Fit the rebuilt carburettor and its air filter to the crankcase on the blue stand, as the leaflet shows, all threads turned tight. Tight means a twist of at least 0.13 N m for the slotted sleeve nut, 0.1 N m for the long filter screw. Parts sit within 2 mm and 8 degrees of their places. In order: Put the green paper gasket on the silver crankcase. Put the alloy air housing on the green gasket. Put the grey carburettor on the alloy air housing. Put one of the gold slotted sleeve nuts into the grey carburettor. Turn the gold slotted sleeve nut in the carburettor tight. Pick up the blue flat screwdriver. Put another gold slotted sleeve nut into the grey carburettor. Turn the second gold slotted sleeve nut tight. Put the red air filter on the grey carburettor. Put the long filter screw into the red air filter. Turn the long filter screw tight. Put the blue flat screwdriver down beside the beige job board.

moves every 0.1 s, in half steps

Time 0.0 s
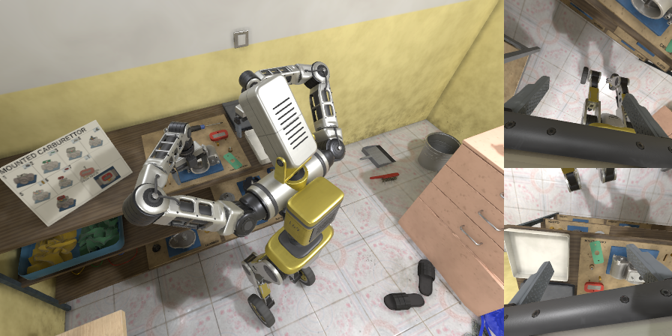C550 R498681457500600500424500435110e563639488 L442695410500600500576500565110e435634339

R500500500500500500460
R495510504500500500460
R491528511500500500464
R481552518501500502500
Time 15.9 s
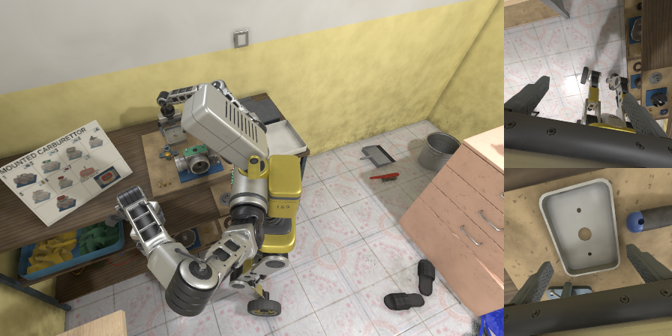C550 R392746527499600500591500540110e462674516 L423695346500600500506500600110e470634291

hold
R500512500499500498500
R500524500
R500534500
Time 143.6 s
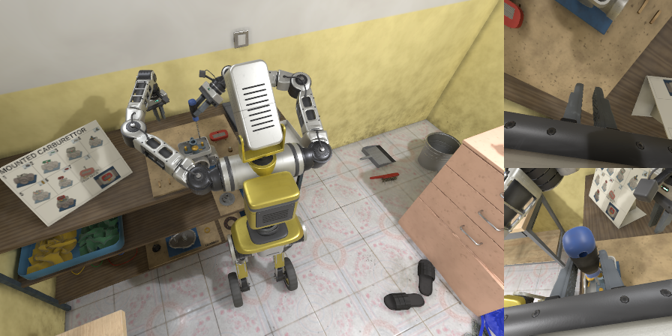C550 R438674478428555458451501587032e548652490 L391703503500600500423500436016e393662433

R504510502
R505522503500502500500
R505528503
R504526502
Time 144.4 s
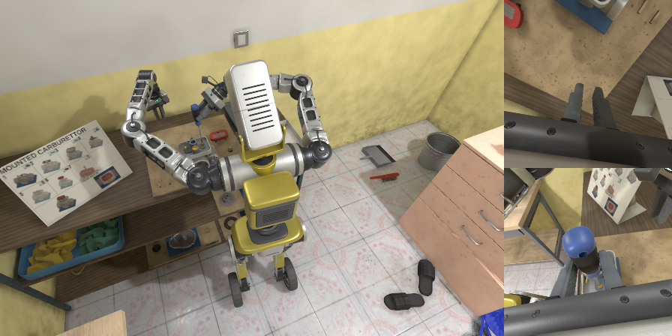C550 R439681479427555459451501587032e550655492 L391703503500600500423500436016e393662433

hold
R500502500
R500504500500502500500
R500504500500512500500
R500504500500522500500
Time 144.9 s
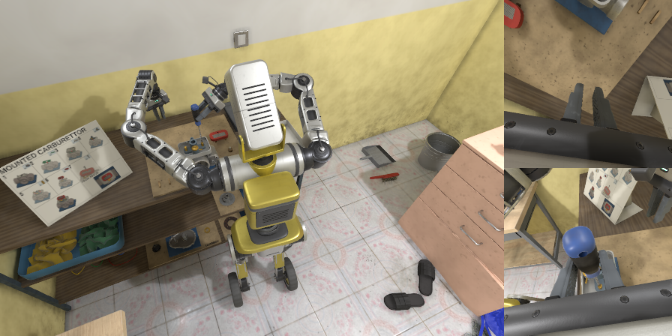C550 R439681479425555463457501590032e551654491 L391703503500600500423500436016e393662433

R500504500502528499500
R498504501500528497500
R500504503500530497500
R500504503500530497500
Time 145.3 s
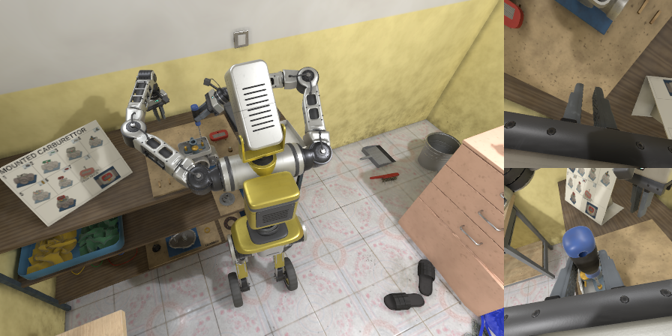C550 R439681479419555480477501597032e555645487 L391703503500600500423500436016e393662433

R501504502500530497500
R501504502499528498500
R501504502499518498500
hold
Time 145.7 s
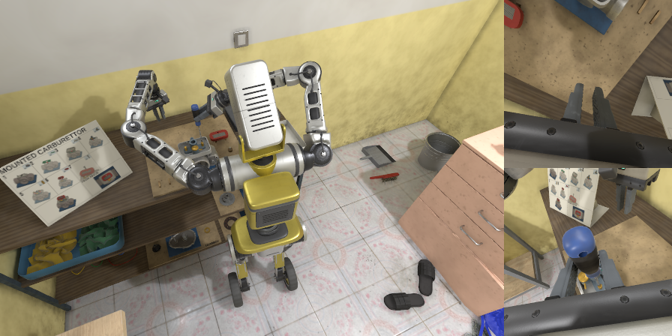C550 R439681479417555492491501600032e555634480 L391703503500600500423500436016e393662433

R500504500500498497500
R500502500500492497500
R500492500
R498478501500498500500
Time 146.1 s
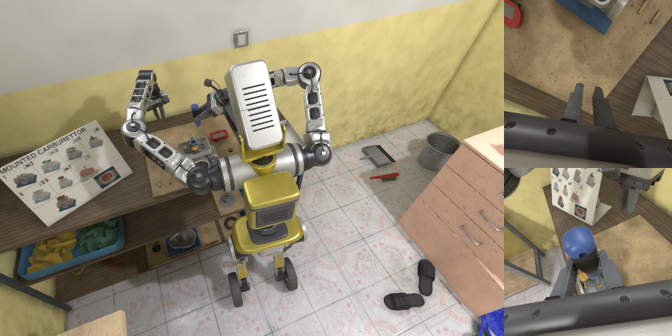C550 R439680479418556489488501599032e555636481 L391703504500600500423499436016e393662433

R496464498
R495464497
R496478498
R497492500
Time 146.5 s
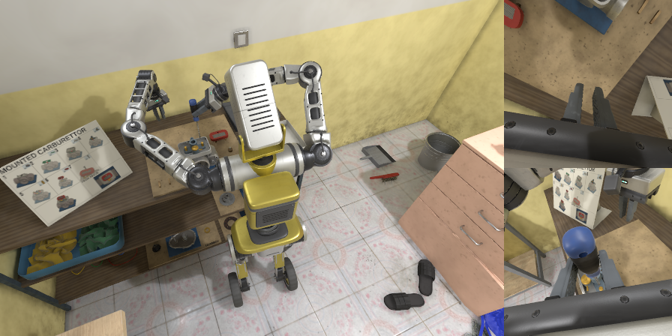C550 R438674479417555489488501599032e555634480 L391703503500600500423500436016e393662433

hold
hold
R516498500 L515506506500496500540
R535494502 L534514513500488500540
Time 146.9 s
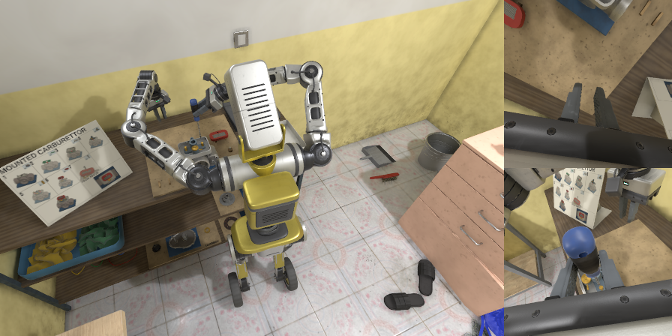C550 R440674479417555489488501599032e556634480 L393704504500600500425500434035e393662433

R561490504500498500500 L559524524500478500540
R579486504 L578534534500468500523e521502532
R591484502500496500500 L590542539500456500500e529502541
R595484501 L596544539500448500500e535504544
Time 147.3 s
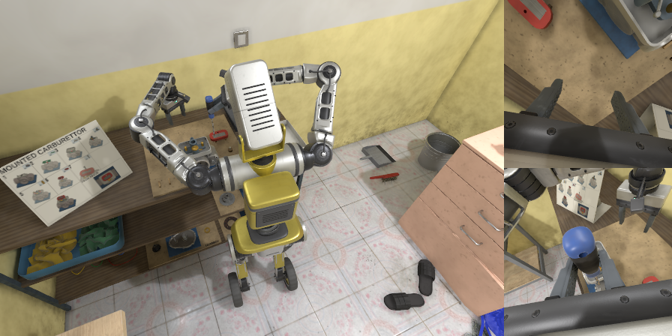C550 R457671479417555488486501599032e572635480 L410712512500600499446499416074e398662440

R597484500499496498500 L597548541500440500500
R598482501499494498500 L597550541500436500500
R596484503e588528478 L596552539502436499500
R596484503500496500500 L593556539503436500500
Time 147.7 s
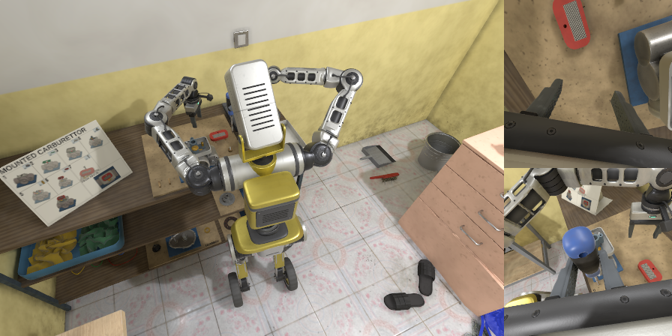C550 R479667480418555486484502599032e592640476 L431723520500600500490500401074e407666451

R597482500502496499500 L591560536500440500500e561518548
R596484503500496497500 L588566536500444500500
R592484504499496498500 L574570532500452500500
R585486502500496500500 L557572525500462500500
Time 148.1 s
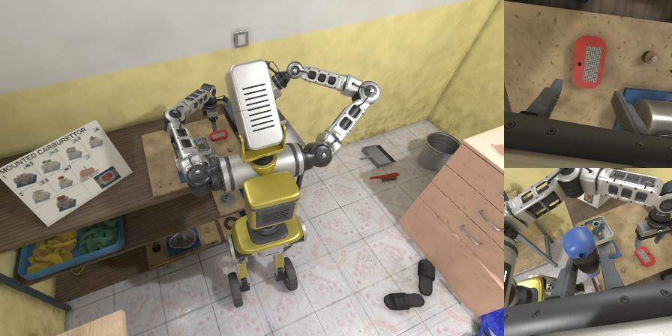C550 R499664480419556483481501598032e609649469 L449738528500600499529499404074e421672461

R564488501 L533560514502476499500
R544490502 L515544506503488500500
R521494500 L501522502
L500508500500500500500
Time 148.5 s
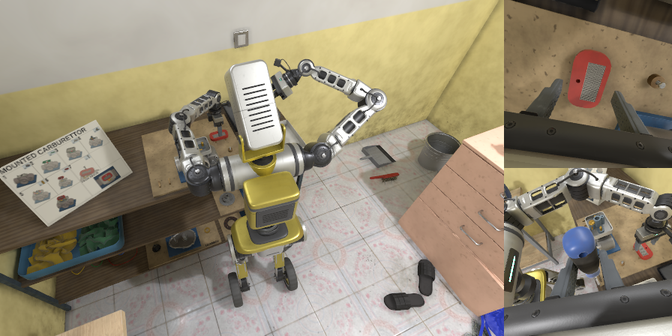C550 R507662480419556483480501598032e616655465 L452746529500600500537500407074e425677463

R500500500
hold
L500500500
L500510500
L501522502
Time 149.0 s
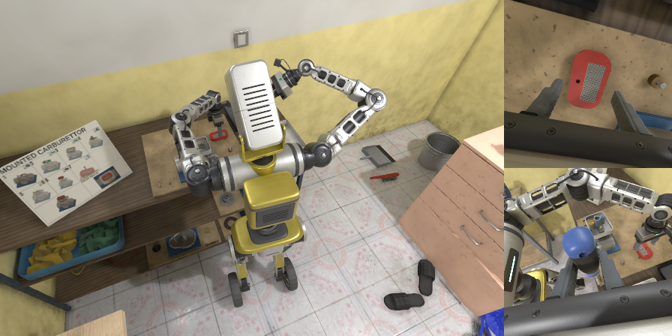C550 R507662480419556483480501598032e616655465 L452747529500600500537500407074e425678463

L501532502
L500536500
L500532500
L500522500
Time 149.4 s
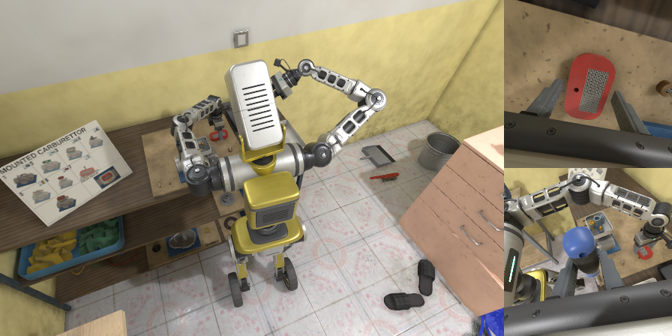C550 R507662480419556483480501598032e616655465 L452754529500600500537500407074e426682464

L500512500e500500500
L500504500e500496500
Le499498498
hold
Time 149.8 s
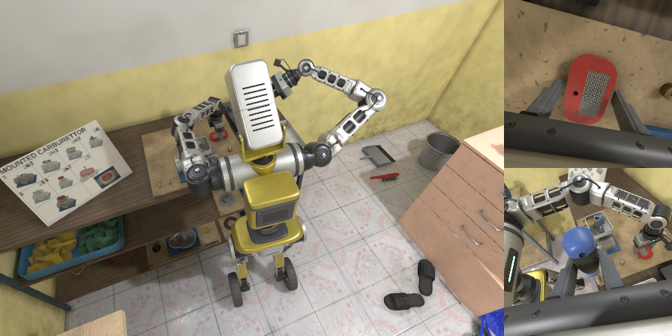C550 R507662480419556483480501598032e616655465 L452755529500600500537500407074e427682464

L500498500500502500460
L500498500500502500460
L500500500500500500460
L500500500500500500490
L500498500500500500490
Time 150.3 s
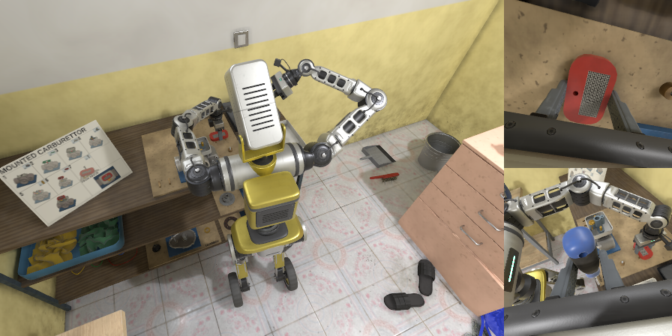C550 R507662480419556483480501598032e616655465 L452755529500600500536500407059e427682464

L500486500500500500490
L500466500
L499442496
L495424488e483450489
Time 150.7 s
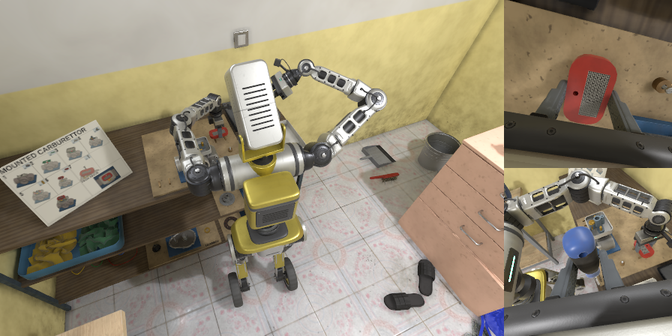C550 R507662480419556483480501598032e616655465 L452748529500600500536500407059e425679463

Re500496497 L490410479
L484406469
L480408457
L477414448
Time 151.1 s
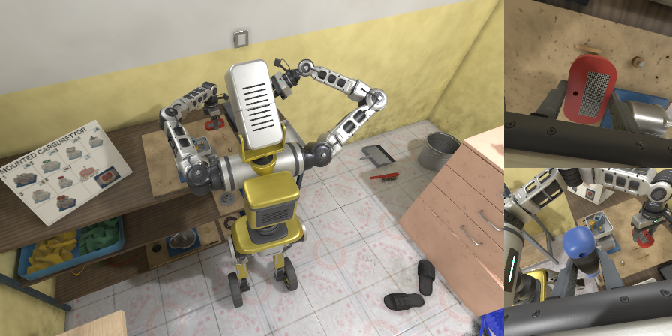C550 R507662480419556483480501598032e616654465 L449728522500600500536500407059e417666458

L475420440
L472426432
L467434426e448462439
L466440422e449466433
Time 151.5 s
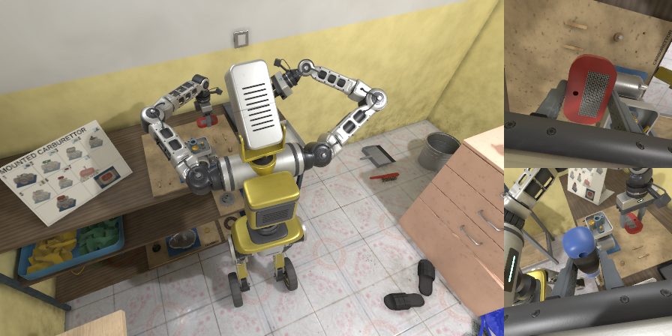C550 R507662480419556483480501598032e616655465 L444714510500600500536501407059e406657446

L464450417e448478429
L462458414e448488426
L461472410e448498423
L459488411499498498500e451508423
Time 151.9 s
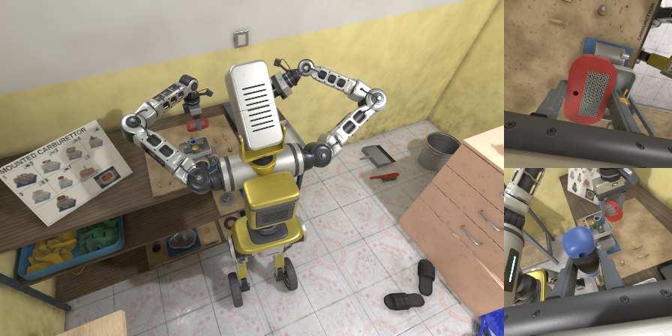C550 R507662480419556483480501598032e616655465 L435703489500600501536501407059e394654429

L468514428e459518435
L477534448e473520455
L488540473e483520477
L496532493
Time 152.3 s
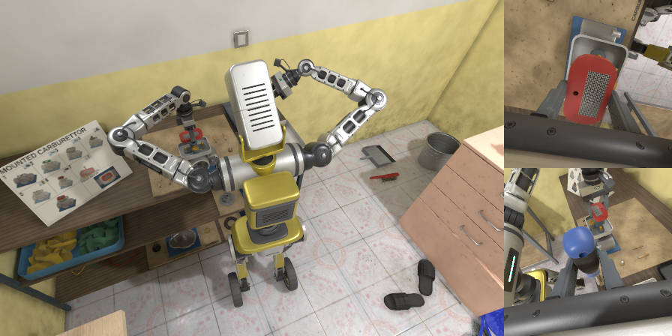C550 R507662480419556483480501598032e616654465 L430708477501600500537500407059e387658419

L500518500
hold
hold
L500500500
hold
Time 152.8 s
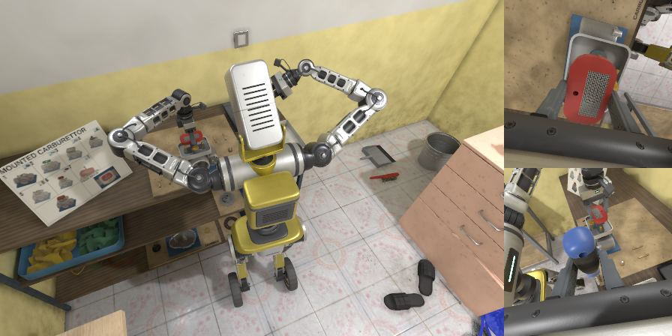C550 R507662480419556483480501598032e616654465 L430710477500600500537500407059e387659419

L501502502500502500500
L503502500501502502500
L502506499
L502510499
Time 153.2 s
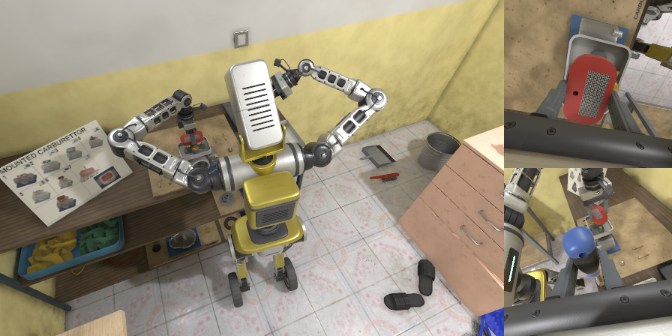C550 R507662480419556483480501598032e616654465 L430712477500600501536501407059e387659419

L500512500
L500512500
hold
L500504500
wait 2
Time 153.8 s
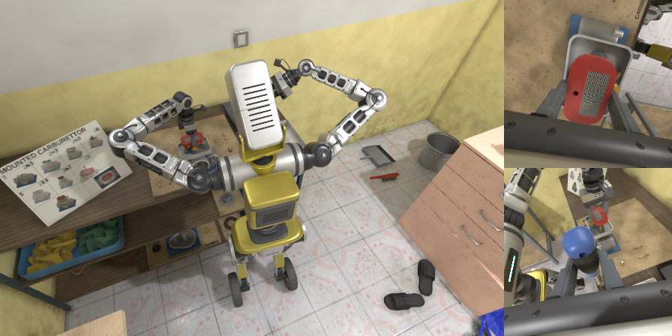C550 R507662480419556483480501598032e616654465 L430713477500600501536501407059e387660419

L500504500500500500511
hold
hold
hold
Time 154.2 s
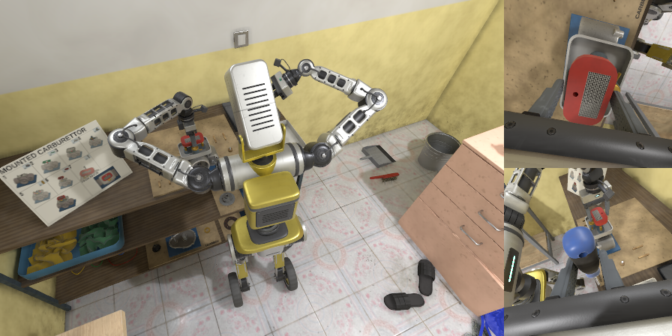C550 R507662480419556483480501598032e616654465 L430714477500600501536501407070e387660419

L500490500
L500474500
L507458505500498500500
L519448513500492500500
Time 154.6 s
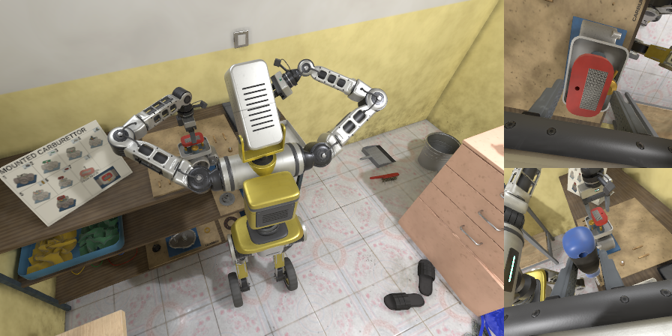C550 R507662480419556483480501598032e616654465 L431707478500600501537501407070e387659420

L542460528500482500500e531464537
L567488543500474500500
L584518553498466501500
L586540556500460500500
